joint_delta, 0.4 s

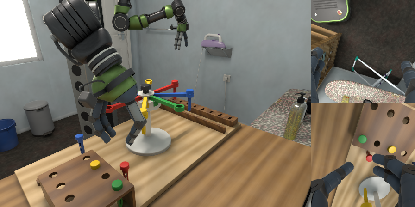R joints 54 21 74 32 -74 122, 446 -636 215, -4 1 -100, -100 -2 4, 32, tips 0 -25 146, 12 24 146, -12 24 146. L joints 21 -19 126 -33 -85 -125, 330 381 260, 0 0 -100, 17 99 0, 126, tips 0 75 145, 12 -74 147, -12 -74 147. Torso joints 842. Base. Camera 655 -944 449, -34 85 -41, 93 36 -3

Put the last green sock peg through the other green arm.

R513560259534671417499t500500500i500500500m500500500 B500500500
